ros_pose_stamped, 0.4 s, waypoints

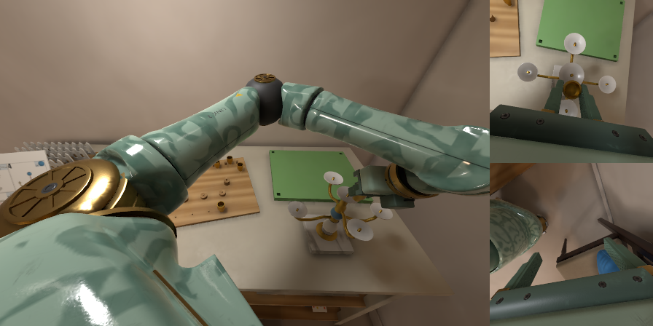R 304 -399 771, 0 0 -100, 58 -82 0, 110. L 497 96 1067, 34 36 -87, 71 -70 -1, 28. Base. Head 50 41. Camera 118 65 1389, 48 58 -66, 77 -64 0
right_pose: {position: {x: 0.3039, y: -0.3992, z: 0.7715}, orientation: {x: 0.953, y: 0.304, z: 0.001, w: 0.000}}
right_gripper: {position: 0.1100}
left_pose: {position: {x: 0.4969, y: 0.0957, z: 1.0667}, orientation: {x: -0.891, y: -0.373, z: -0.236, w: 0.103}}
left_gripper: {position: 0.0279}
base: {forward: 0.0000, left: 0.0000, turn_left: 0.000}
head: {pan: 0.874, tilt: 0.717}

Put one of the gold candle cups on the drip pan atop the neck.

right_pose: {position: {x: 0.3039, y: -0.3991, z: 0.7716}, orientation: {x: 0.953, y: 0.304, z: 0.001, w: 0.000}}
left_pose: {position: {x: 0.5137, y: 0.1136, z: 1.0608}, orientation: {x: -0.893, y: -0.373, z: -0.232, w: 0.102}}
left_gripper: {position: 0.0177}
base: {forward: 0.0001, left: 0.0000, turn_left: 0.000}
